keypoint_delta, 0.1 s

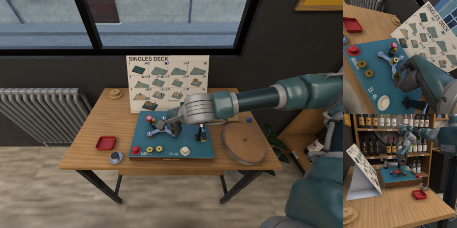R 11 435 337, 1 100 -1, -45 1 89, 11, tips 16 28 124, 16 64 125, 7 45 64, -10 43 57, -21 41 52. Base. Camera 1346, 0 71 70, 100 0 0

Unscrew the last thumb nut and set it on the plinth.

R493506478489500508511500492t500507499i501494499m500500500r500500500l500500500 B500500500
